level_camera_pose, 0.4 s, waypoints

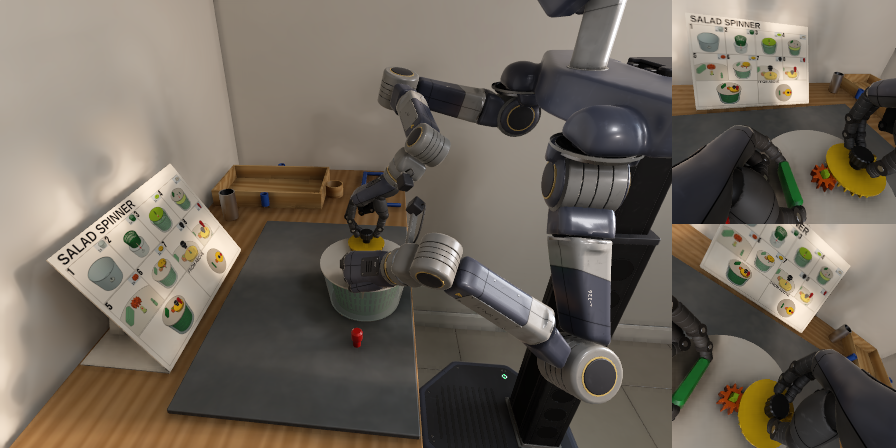R 60 472 752, 0 100 -1, -96 0 27, 26, tips 14 26 125, 24 67 126, 5 66 125, -10 43 56, -22 41 51. L 48 498 643, 7 73 68, 99 0 -11, 33, tips 15 -14 124, 15 -79 125, 6 -45 63, -10 -43 56, -22 -41 51. Base. Camera 637, -1 51 86, 100 2 0
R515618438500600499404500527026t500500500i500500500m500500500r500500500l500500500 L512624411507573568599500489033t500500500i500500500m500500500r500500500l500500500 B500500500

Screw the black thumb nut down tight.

R515618438501600500404501470030t500498500i500502500m500502500r500498502l500499502 L512625411507573568599500489018t500479497i502520497m500501501l501501501
